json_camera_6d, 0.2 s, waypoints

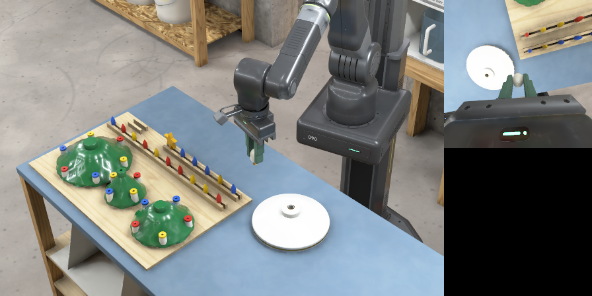R 80 16 1788, 4 78 63, -53 -52 68, 22. Base. Camera 1298, -4 -78 -63
{"arm": {"position": [0.080, 0.016, 1.788], "rotation": [-0.849, 0.361, -0.385, -0.526, -0.517, 0.675], "gripper": 0.022}, "base": [0.000, 0.000, 0.000]}

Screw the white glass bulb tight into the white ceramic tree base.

{"arm": {"position": [0.117, 0.040, 1.761], "rotation": [-0.779, 0.421, -0.465, -0.626, -0.467, 0.625], "gripper": 0.015}, "base": [0.000, 0.000, 0.000]}
